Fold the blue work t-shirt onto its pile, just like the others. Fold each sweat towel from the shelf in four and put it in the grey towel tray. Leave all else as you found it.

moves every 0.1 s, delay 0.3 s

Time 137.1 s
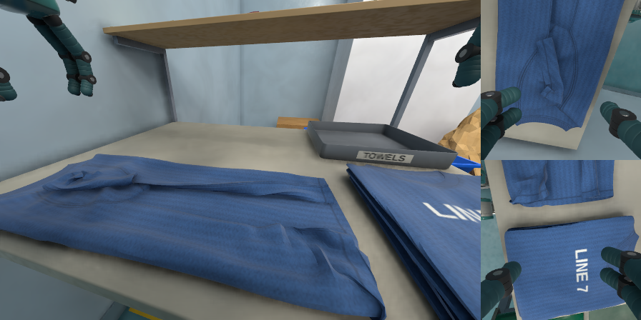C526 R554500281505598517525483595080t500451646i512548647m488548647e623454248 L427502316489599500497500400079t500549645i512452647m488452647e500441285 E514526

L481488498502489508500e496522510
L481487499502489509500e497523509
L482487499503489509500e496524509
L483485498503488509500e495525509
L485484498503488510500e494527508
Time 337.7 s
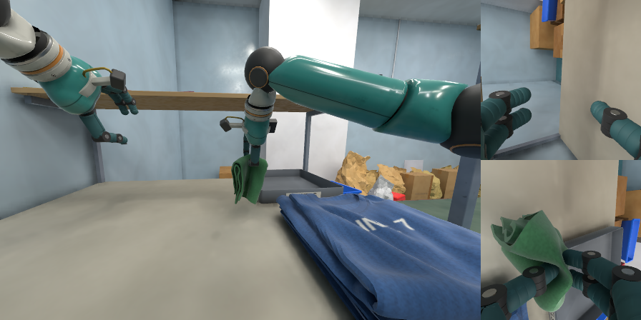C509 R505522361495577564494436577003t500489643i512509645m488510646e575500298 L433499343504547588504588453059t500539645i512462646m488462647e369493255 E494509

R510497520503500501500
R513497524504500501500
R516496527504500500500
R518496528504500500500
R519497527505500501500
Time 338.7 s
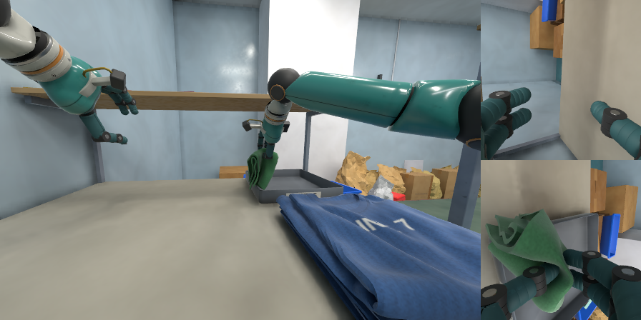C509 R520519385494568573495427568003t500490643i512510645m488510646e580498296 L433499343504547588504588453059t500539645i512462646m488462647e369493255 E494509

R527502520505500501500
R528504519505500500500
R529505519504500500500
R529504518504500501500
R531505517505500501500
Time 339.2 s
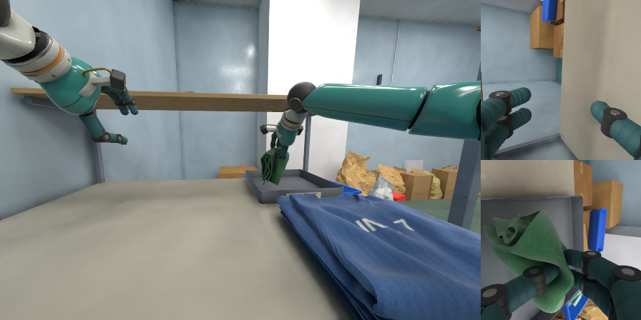C509 R535515399492562578493421562003t500490643i512510646m488510646e589493298 L435494343502547588505588453059t500539645i512462646m488462647e374488254 E494509

R531507517505500500500t500510496
R530506517505501500500
R530507516504501501500
R530508516504500501500t500510496i500491496m500490496
R528508515505500500500
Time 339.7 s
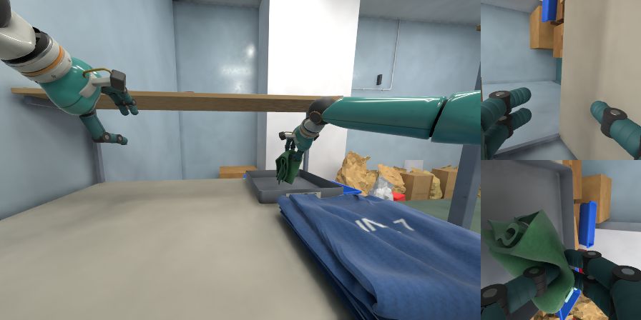C509 R551523406494555583495417555003t500490643i512510646m488510646e590500292 L433499343504547588504588453059t500539645i512462646m488462647e369493254 E494509

R526509513504500500500
R523510511503500500500
R520509510503500500500
R515508508503500501500
R512506506t500510496
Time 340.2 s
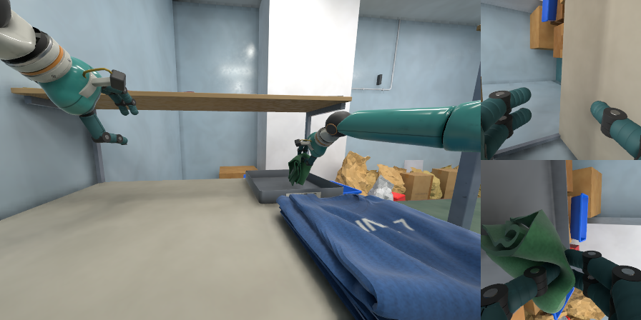C509 R566522417491550586495413549002t500491643i512510646m488511646e594496295 L435493343502547588505588453059t500539645i512462646m488462647e374488254 E494509

hold
R502501501i500490496
hold
hold
hold
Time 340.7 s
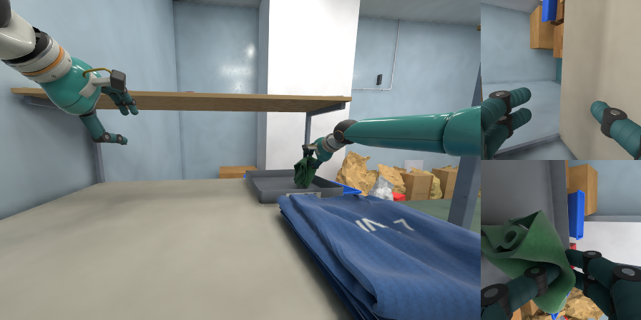C509 R571525420491547588495412547002t500491643i512510646m488511646e594496295 L435493343502547588505588453059t500539645i512462646m488462647e374488254 E494509

hold
B501500500
B511500500
R500500500 B526500500
L499502504500500500500 B541500500
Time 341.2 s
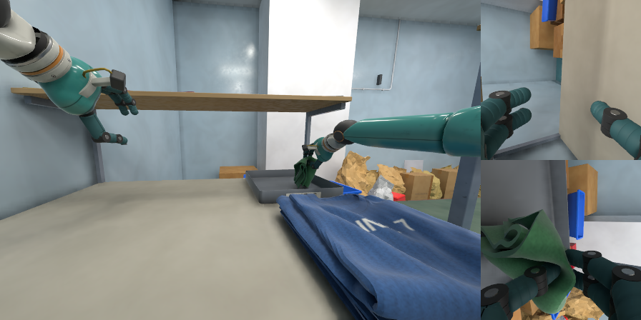C509 R571525420491547588495412547002t500491643i512510646m488511646e594496296 L435493343502547588505588453059t500539645i512462646m488462647e374488254 E494509

B548500500
B547500501
B538500501
B523499500
hold
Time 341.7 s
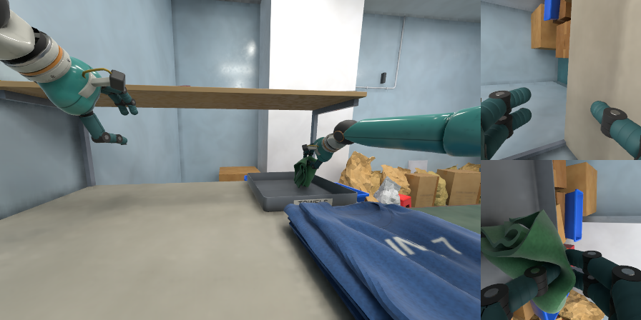C508 R572524429491548587495412547002t500491643i512510646m488511646e595495304 L436492352502547588505588453059t500539645i512462646m488462647e375486261 E494509

R501497496501500500500
hold
hold
hold
hold
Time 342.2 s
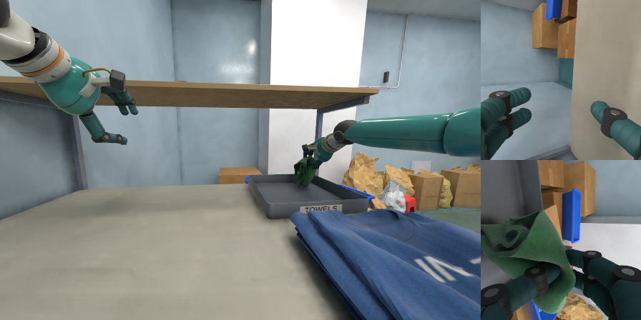C508 R574524417491547588496412547002t500491643i512510646m488511646e596496293 L437492341502547588505588453059t500539645i512462646m488462647e375487253 E494509

R500499500
hold
hold
hold
hold
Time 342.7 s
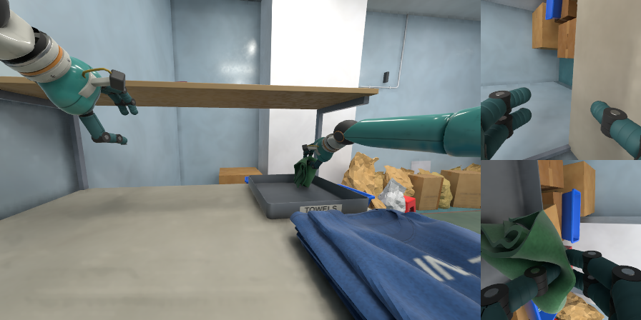C508 R574524418491547588495412547002t500491643i512510646m488511646e596496294 L437493342502547588505588453059t500539645i512462646m488462647e375487253 E494509

hold
hold
hold
hold
hold
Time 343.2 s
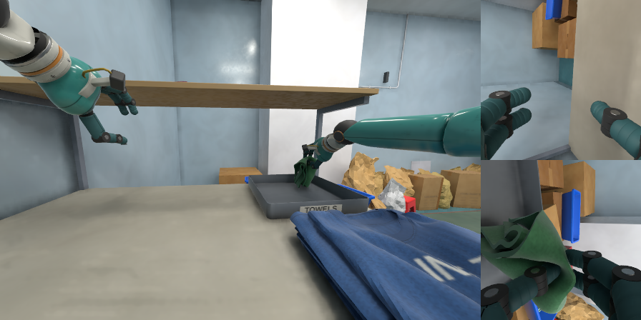C508 R574524418491547588495412547002t500491643i512510646m488511646e596496294 L437493342502547588505588453059t500539645i512462646m488462647e375487253 E494509

hold
hold
hold
hold
hold
hold
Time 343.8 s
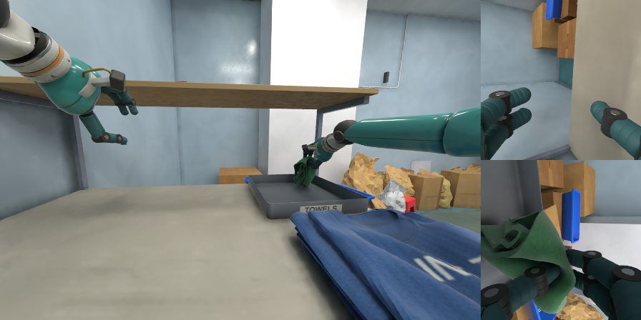C508 R574524418491547588495412547002t500491643i512510646m488511646e596496294 L437493342502547588505588453059t500539645i512462646m488462647e375487253 E494509

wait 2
R500499504
R500499508501501500500
R499499511502501500500
R498499512502501500500
R499498513503502499500
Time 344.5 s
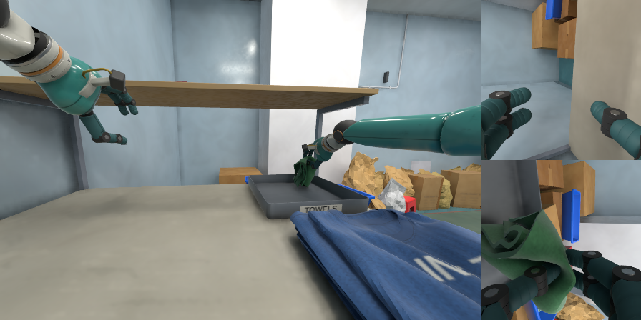C508 R574524421492546588496411546002t500491643i512510646m488511646e594495295 L437493342502547588505588453059t500539645i512462646m488462647e375487253 E494509

R499498514503502499500
R499499513503502499500
R499499512503502499500
R500500509504502500500
R500500506504502500500
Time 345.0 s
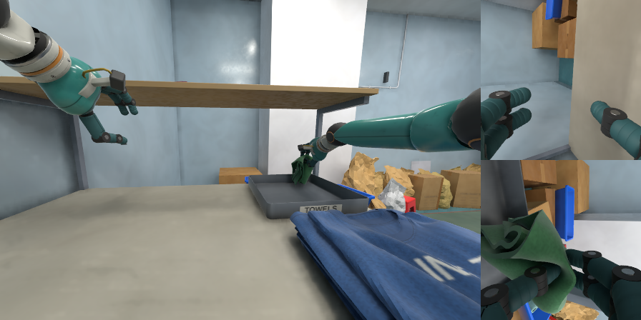C508 R573523427495542590496409542002t500491643i512510646m488511646e583492300 L437493342502547588505588453059t500539645i512462646m488462647e375487253 E494509

R501502502502502499500
R500503499
R501508495
R501511492500499500500
R502512490499499501500
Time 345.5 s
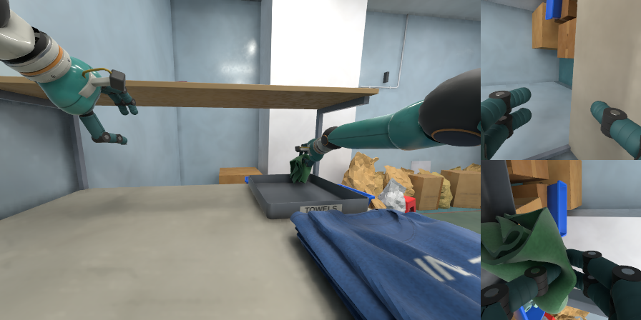C508 R573524429498538592496408538002t500491643i512510646m488511646e577491301 L437493342502547588505588453059t500539645i512462646m488462647e375487253 E494509

R501512490499499501500
R501511490499499500500
R501510490499499500500
R501509491498499501500
R501509491498499501500
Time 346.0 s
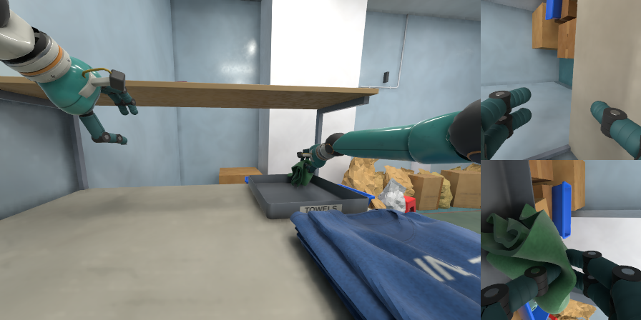C508 R574530424496540592496408540002t500491643i512510646m488511646e586498297 L437493342502547588505588453059t500539645i512462646m488462647e375487253 E494509

R501509490498499500500
R501509489499499500500
R501509490499499500500
R501509491498499501500
R501509491498499500500
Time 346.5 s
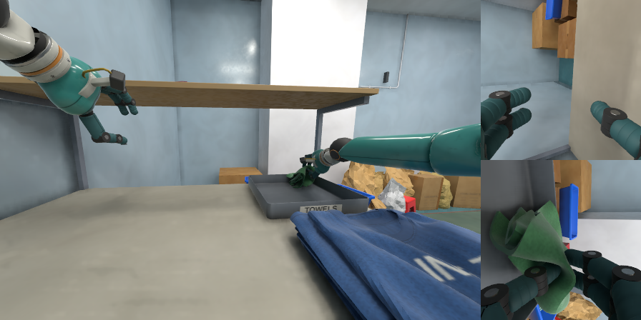C508 R575535418494543590496410542002t500491643i512510646m488511646e592502293 L437493342502547588505588453059t500539645i512462646m488462647e375487253 E494509

R501510491497499500500
R501511491497499500500
R501509491497499500500t500511495m500489495
R501510491497499500500
R500509492497499500500
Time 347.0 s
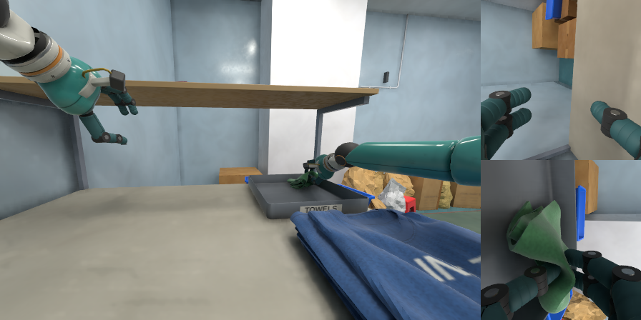C508 R575540414493546588495411546002t500491644i512510646m488511646e596505290 L437493342502547588505588453059t500539645i512462646m488462647e375487253 E494509

R501509492
R501508493498500500500
R501506494497500500500
R500504494
R500504495498500500500
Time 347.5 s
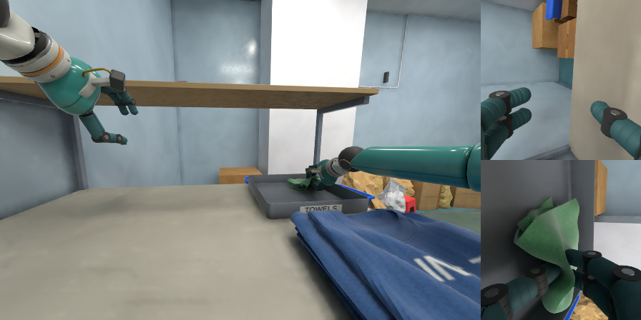C508 R576545409492551586495414550002t500491644i512510646m488510646e599507287 L437493342502547588505588453059t500539645i512462646m488462647e375487253 E494509

R501504496
hold
hold
hold
Rt500510495
